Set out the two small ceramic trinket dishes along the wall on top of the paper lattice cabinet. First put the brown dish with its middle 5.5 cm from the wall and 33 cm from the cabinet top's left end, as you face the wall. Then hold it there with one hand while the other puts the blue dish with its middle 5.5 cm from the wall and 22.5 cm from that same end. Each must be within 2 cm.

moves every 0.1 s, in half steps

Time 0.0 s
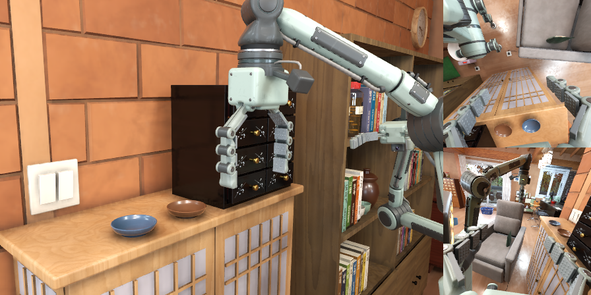C509 R591533460432513428429511569116e643602538 L513535384500600500433500426116e587514394

L500500500500500500496
L499502507501506501500
L493506518500514503489e500504523
L487510530500522506500e500508537
L483512542500528508483e504510538
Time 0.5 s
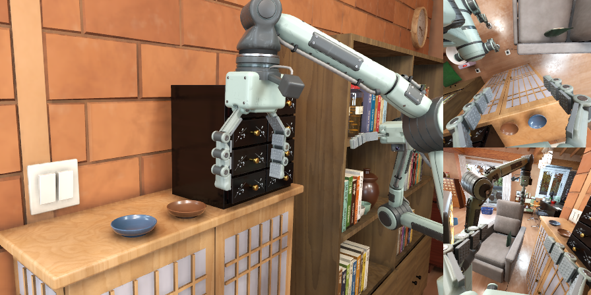C509 R591533460432513428429511569116e643602538 L511536389496600500424498435102e588515398

L483514545500532511500e510508530
L485514544500536511493
L483512542501536510500e510504518
L483512542501534510491e506508525
L483514542501534510500
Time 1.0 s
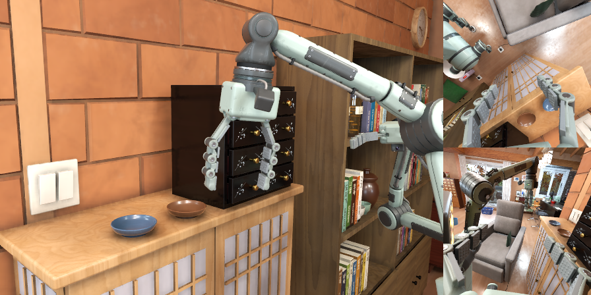C509 R591533460432513428429511569116e643602538 L507540402487599504407490464084e590517405

L485512541501534510492
L486510540501534510500
L486512540501534510493e507504516
L485512541501536510500e504506521
L485512541500536511492e506504511
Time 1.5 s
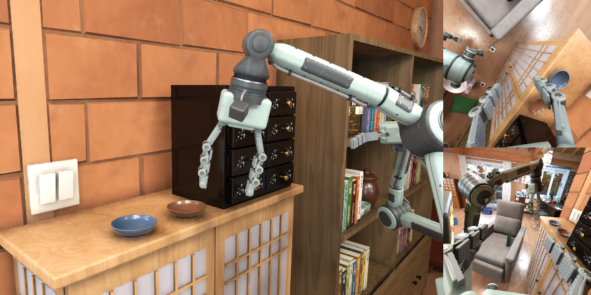C509 R591533460432513428429511569116e643602538 L502544413481598510402481497071e592518409

L485512538501534510500e506502503
L485512538501534510492e500506514
L485512541501534510500e499508518
L486512542501534510493
L486512540501534510500e499504510
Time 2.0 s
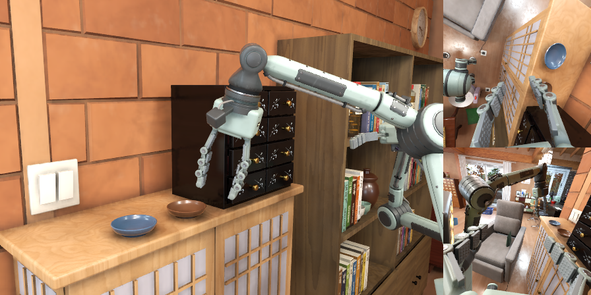C509 R591533460432513428429511569116e643602538 L498547425476595518408472529054e592520412

L485512538501534510492e494508517
L485512541500534511500
L486512542501534510491
L485512541501534510500e490504507
L483514542501536510492e487510516
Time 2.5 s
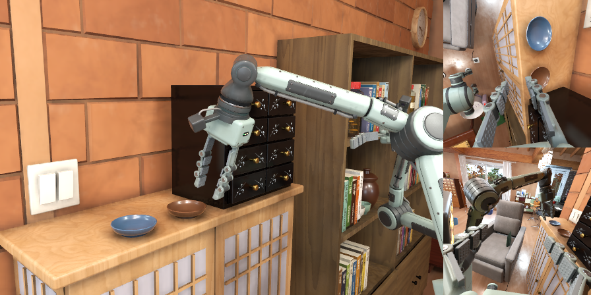C509 R591533460432513428429511569116e643602538 L494551436475593527426463557038e590521415

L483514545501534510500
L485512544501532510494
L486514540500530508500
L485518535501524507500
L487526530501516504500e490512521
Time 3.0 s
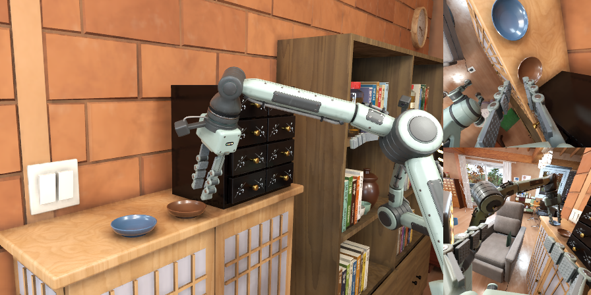C509 R591533460432513428429511569116e643602538 L490555447476591535447458574028e586523417

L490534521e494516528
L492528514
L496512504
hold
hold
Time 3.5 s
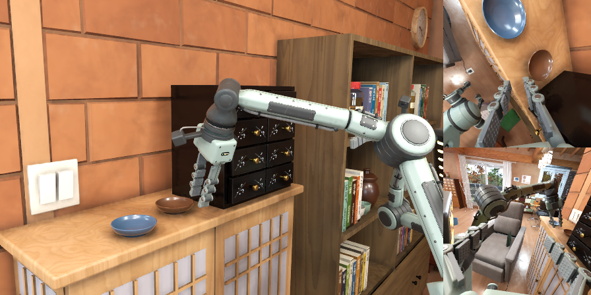C509 R591533460432513428429511569116e643602538 L489560450476591535449458575028e585525421

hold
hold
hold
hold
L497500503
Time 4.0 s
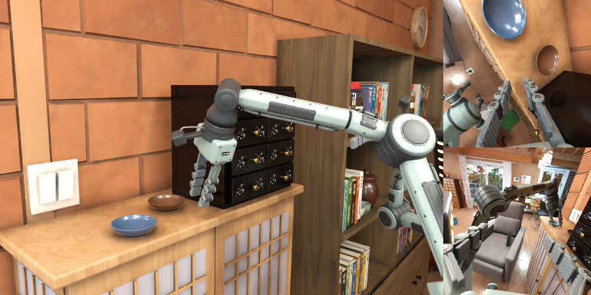C509 R591533460432513428429511569116e643602538 L489560450476591535449458575028e585525421

L486502514
L470504527501502501500
L455506540
L451510544503500503500
L462520538
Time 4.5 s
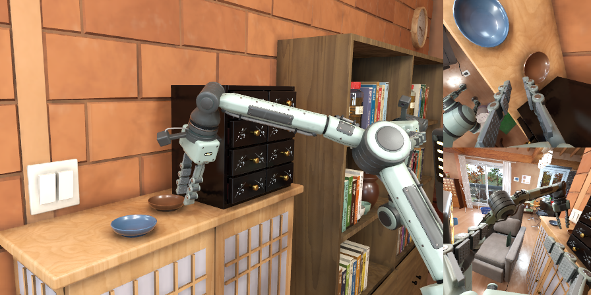C509 R591533460432513428429511569116e643602538 L479562459476590536450457575028e575529422

L476528527
L486530517
L492526511
L494522509
L496518507
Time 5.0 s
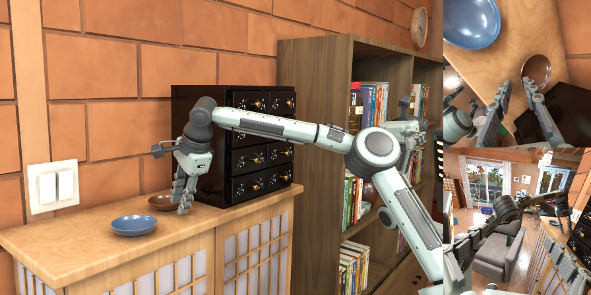C509 R591533460432513428429511569116e643602538 L476569463475590536450456574028e572532425

L497510506
hold
hold
L504486493
L508466486
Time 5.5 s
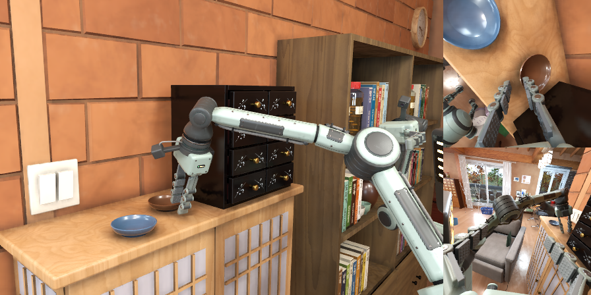C509 R591533460432513428429511569116e643602538 L476567462475590537450456574028e573532425

L507460487
L499472496
L486498511499500499500
L480522520
L483530520e487510504
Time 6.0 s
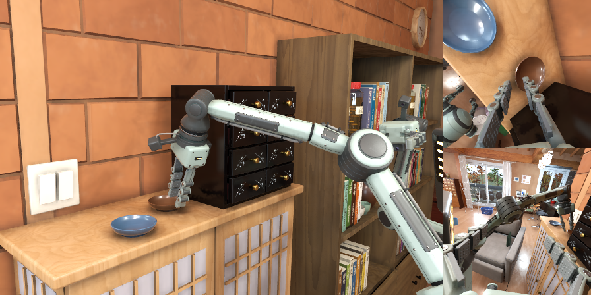C509 R591533460432513428429511569116e643602538 L474566464476590536449457575028e569533424

L489528514
L494524509
L494522509
hold
L499504501
hold
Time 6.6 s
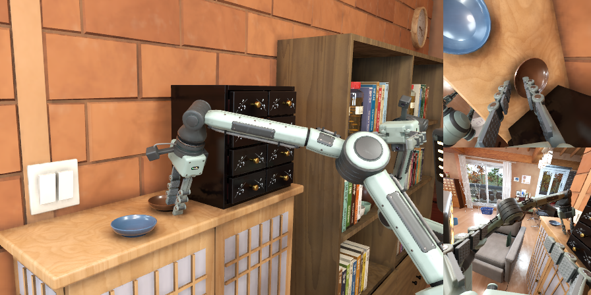C509 R591533460432513428429511569116e643602538 L472570466476590536450456575028e568534426

hold
L499502501500500500472
hold
hold
L500502500
hold
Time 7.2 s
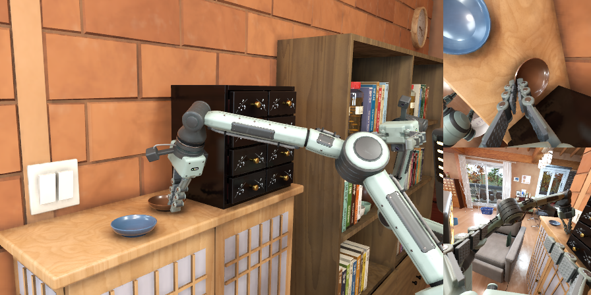C509 R591533460432513428429511569116e643602538 L472571466476590536450456575003e568534426

hold
L499498501
L494488503
L490478504
L484474507
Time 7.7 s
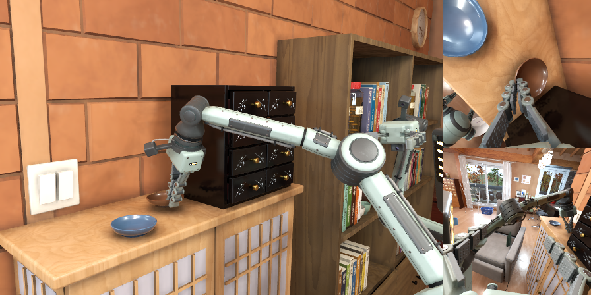C509 R591533460432513428429511569116e643602538 L471568467476590536449457575003e566535425

L482474507
L489484506
hold
hold
hold
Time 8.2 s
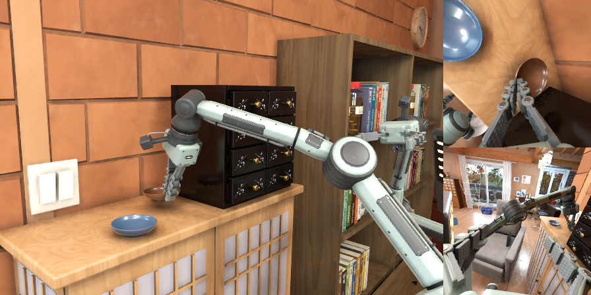C509 R591533460432513428429511569116e643602538 L469565468476590536449457575003e561536423

R476510501500506500494 L476502513506496506500
R451522504501512499483 L451504524511492508500
R426532503501518499500 L435510531513490510500e459536507
R412538500503522500474 L435512534514490511500e462538510
R414540499503520500500 L452516528511494508500
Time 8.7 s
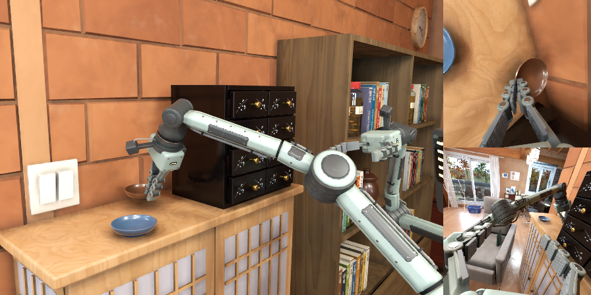C509 R573540461423515439439510579098e641604538 L455567475466584542448446566003e553543424

R422538496503518500481 L469518520
R438530497500516500500 L486518511503500503500
R456520499500512500500 L496516504501500501512
R479510499 L501506501
hold
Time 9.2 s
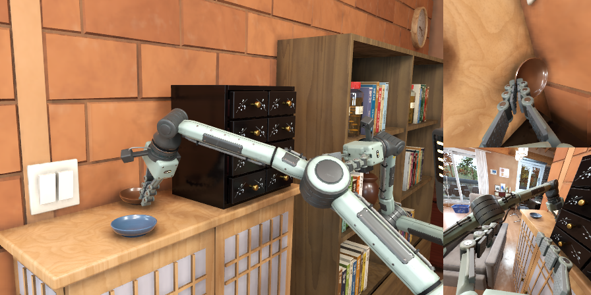C509 R561546460417516447448509585086e638605536 L452571478465583544448444565003e550546425

hold
hold
hold
hold
hold
R473504499500508500495 L508482489500500500503
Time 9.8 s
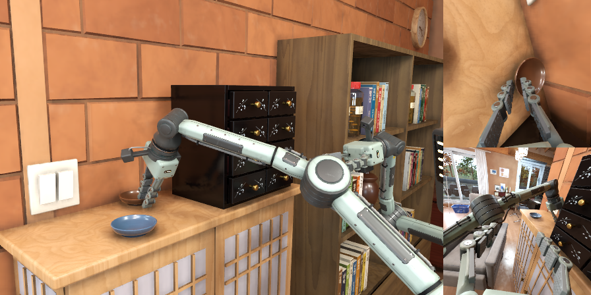C509 R560546460416516448448509585086e638605536 L452571477465583544448444565018e551546425

R443508494501518499486 L518462476500500500506
R419512487503526500500 L524452456499500499500
R404514486503530500477 L525458438497498497507
R394516485503532500500 L522470421496496496500
R392516483503532500472 L521482408494496494500
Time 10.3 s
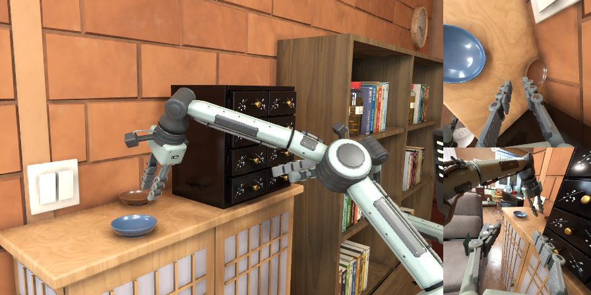C509 R535550457406517471472507596065e626597531 L459560461466584541446446565025e558537422

R392516483503532500500 L521486402493496493500
R392514486503532500489 L521486402493496493500
R395516492503532500500 L521486402493496496500
R394516496503532500493 L521488405493498496503
R393516503503532500500 L520488412493498493500e508478469
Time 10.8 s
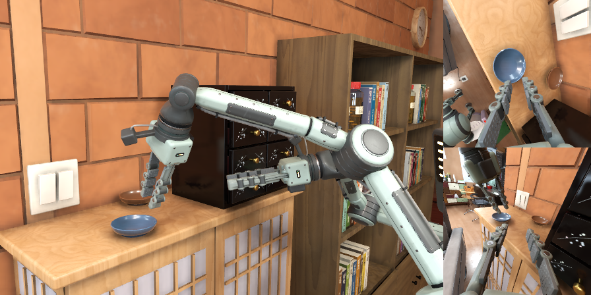C509 R505554455402519501502505600042e608590515 L465556434469588536442453566025e564530416

R393516512503532500495 L515492422494496494500e506480469
R397518521503530500500e459470436 L510500442496496496500
R398518531503530500500e473448442 L503508463494498497500
R404516546503528500500e483430443 L497520486
R411516555503526500500e487436442 L493528501
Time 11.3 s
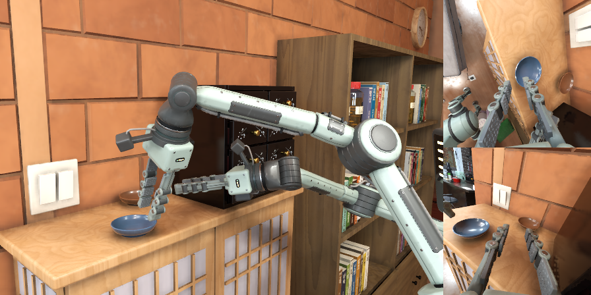C509 R477559464406519529530502595038e598578497 L466559423470590532439456566028e565527411

R421514565503524500500e489444438 L494518506
R432510565503520500500e489454438 L497506503
R452504554501516501500
R469502540500510500500
R483504523
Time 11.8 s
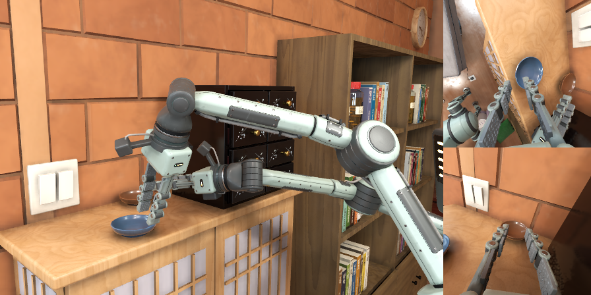C509 R463561478412519543544500590038e594570483 L465560423470590532439456567028e565527412

R494502506500502500500
R500500500
hold
hold
hold
R490518501500498500507 L496518507
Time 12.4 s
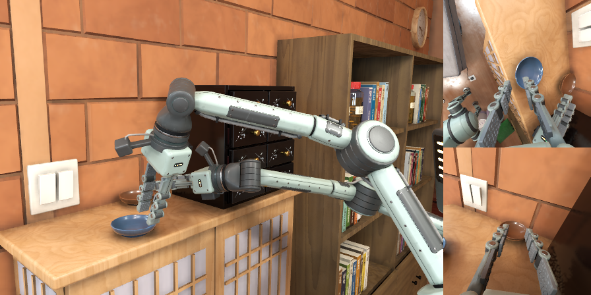C509 R463561478412519544544500590038e594570482 L465560423470590532439456567028e565528412

R482536504500496500510 L490534513501500499500
R480538509 L487536516
R483526509500498500500 L490530513
R484512507 L494522509
R484506513 L496520507
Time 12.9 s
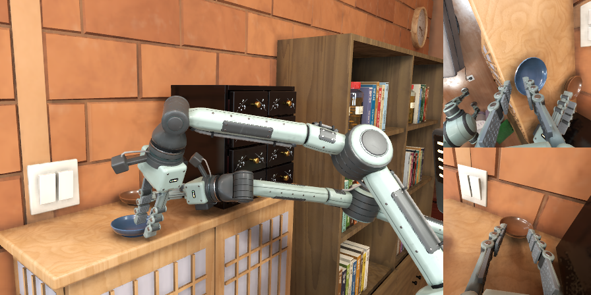C509 R458569480411519542542500591048e592575480 L463568427471590532439456566028e563530415

R483504514 L496514504
R486502514
R492502509
hold
hold
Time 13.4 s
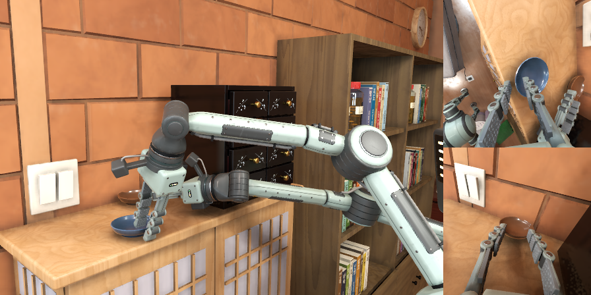C509 R456569482411519541542500591049e591576477 L462570427471590532439456566028e563530416

hold
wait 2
L496502501
L494504503
hold
hold
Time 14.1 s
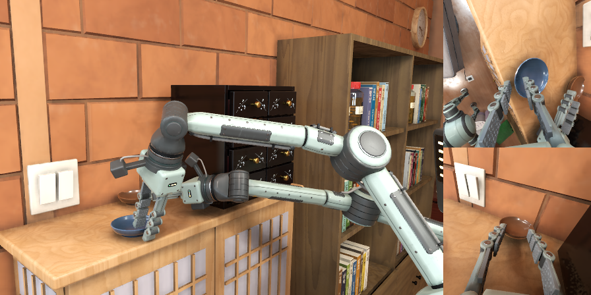C509 R456569482411520541542500591049e591576477 L462570427471590532439456566028e563530416

hold
R493502510501500501490 L499502501500500500472
R493502510501500501490
R494502509500500500490
L497502500
R493504513500502500490
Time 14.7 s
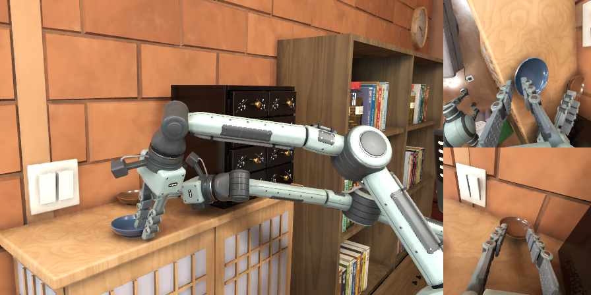C509 R456569481411520541541500591043e591575478 L462570427471590533439456566014e563530416

R492504514500502500490
R493504513501500501490
R493504513501500501490
hold
R492504514500502500500
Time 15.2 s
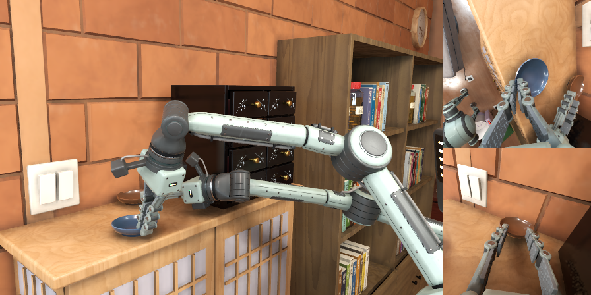C509 R456569481410519540541500591039e591575478 L462570427471590533439456566003e563530416

R492506517500502500497 L494498506
L492484509
L487476513
L483476517
L484484516
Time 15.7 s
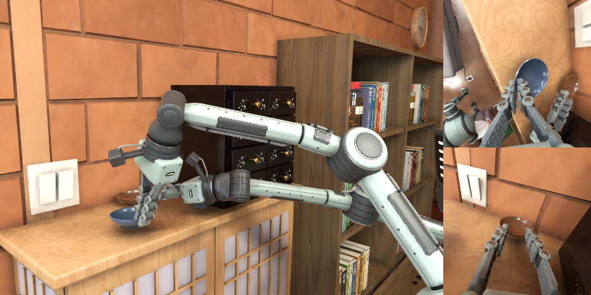C509 R456569481410520540541500591039e591575478 L460565429471590532439457566003e560531414

hold
hold
hold
hold
L497502503
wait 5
L496504504
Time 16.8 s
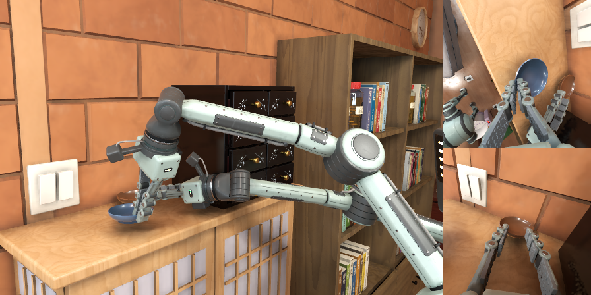C509 R456569481410520540541500591039e591575478 L460564430471590532439456566003e559532414

hold
hold
L496502501
L493502504501500501500
L482504518503498503500
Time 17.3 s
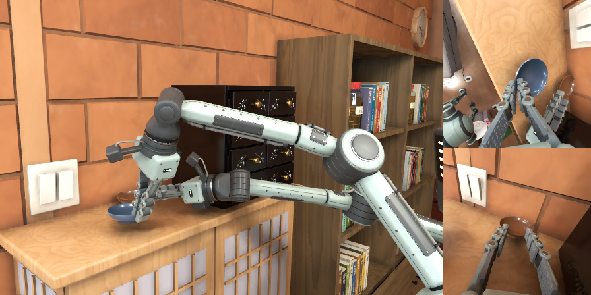C509 R456569481410520540541500591039e591575478 L459564431470589533439455566003e559532414

L466506537504494504500
L448510555507492507500
L438510568510490510500
L434510572510488513500
L435510574510488513500
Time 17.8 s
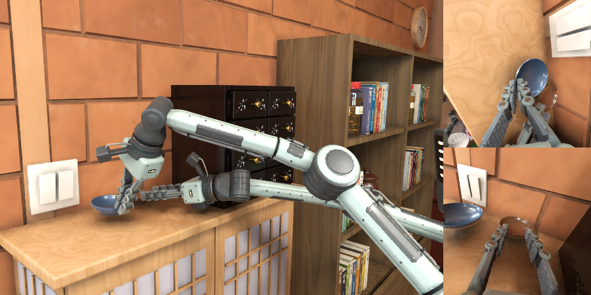C509 R456569481410520540541500591039e591575479 L445566448460584536438446557003e550540417

L445512564510490510500
L458514551509494508500
L472518537
L486522525
L492520514
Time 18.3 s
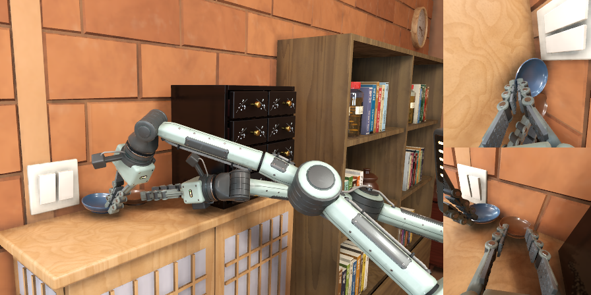C509 R456569481410520540541500591039e591575478 L437570458455581538438441552003e543548418

L496516507500500500512
L496512501
hold
hold
hold
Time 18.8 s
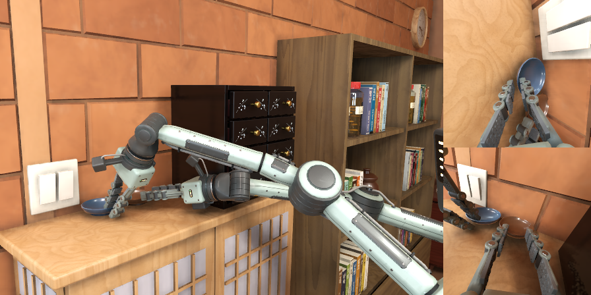C509 R456569481410520540541500591039e591575478 L437571459455580538438441552017e544548419

hold
hold
hold
R496504501500500500500
hold
hold
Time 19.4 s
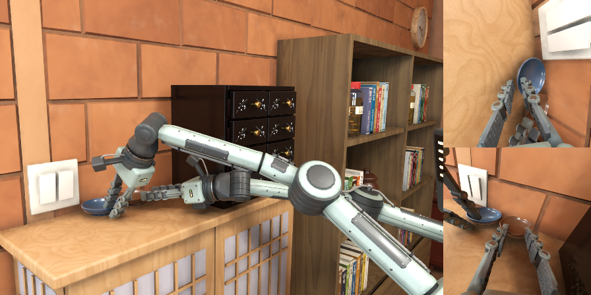C509 R456569481410520540540500591038e591575479 L437571459455581538438441552018e544548419

R496504504
R497502500
hold
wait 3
R499502501
hold
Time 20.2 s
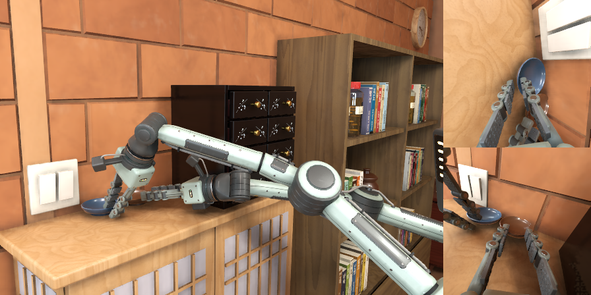C509 R456569480410520540541500591037e591575479 L437571459455581538438441552018e544548419

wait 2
R497502500500500500511 L507488493500498500504
L520470483500498500516
R499502501 L535452467
L542446452499500499532
R506502503500502500500 L547450439
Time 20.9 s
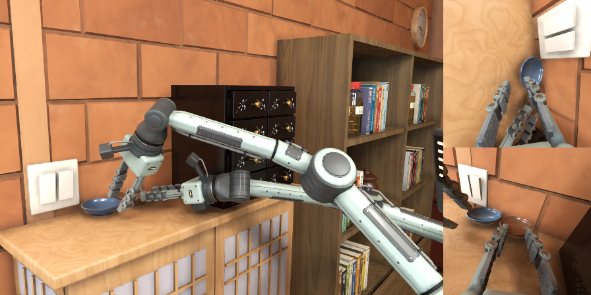C509 R456569481410520540541500591043e591575479 L444562451455581538438441551039e551540419

R516498499 L548456435499500499525
R524482493501502501500 L547458439
R527468487 L539462446500500500513
R530464482 L530474456
R538464476 L521482470
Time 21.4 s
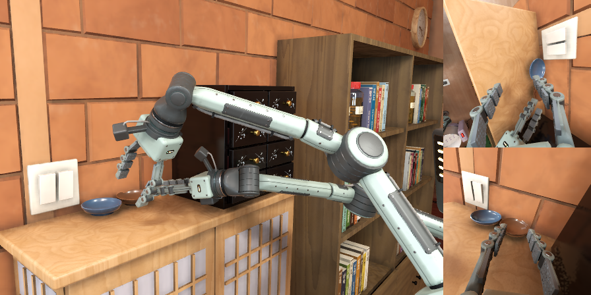C509 R463564478411519542542500591048e594571484 L455551436454581538438441551070e563531416

R551472466 L511490486
R564482456
R565486455
R559488457
R545490466
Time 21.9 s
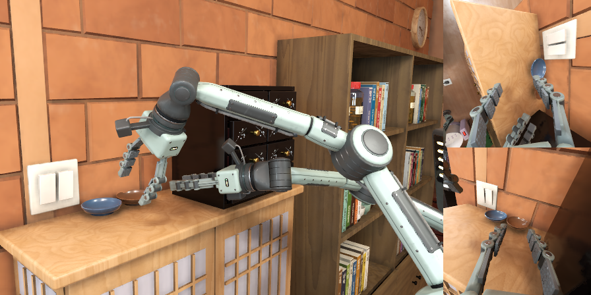C509 R479558467411518541542500591048e600565492 L456550434455581537437441551070e564530416

R532494476
R517498489
hold
hold
hold
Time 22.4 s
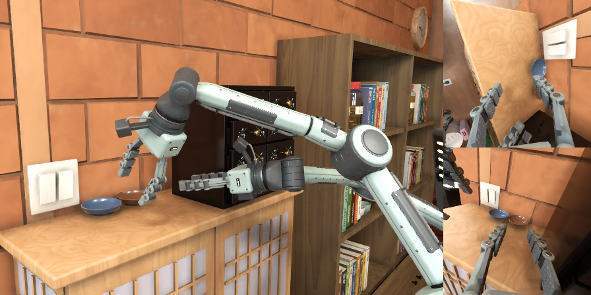C509 R483557464411519541542500591048e601563493 L456550434455581537437441551070e564530416

hold
hold
L501500499
L503498497
hold
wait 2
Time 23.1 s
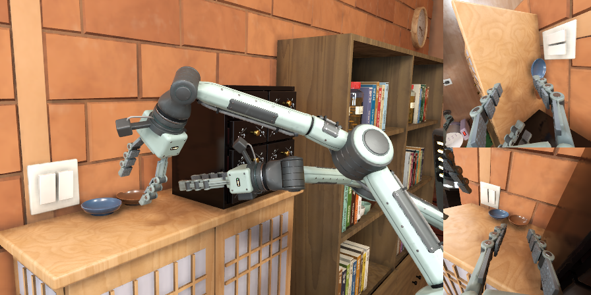C509 R483557464411519541542500591048e601563492 L457550433455581537437441551070e564530416

hold
hold
hold
hold
hold
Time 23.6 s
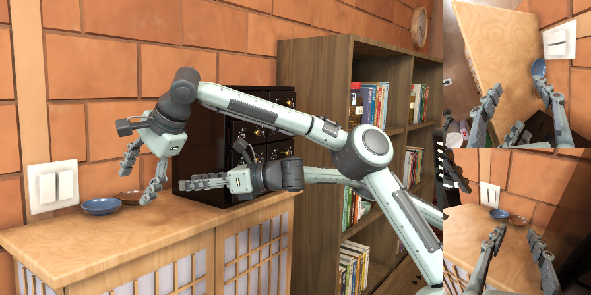C509 R483557464411519541542500591048e601563492 L457550433455581537437441551070e564530416

done
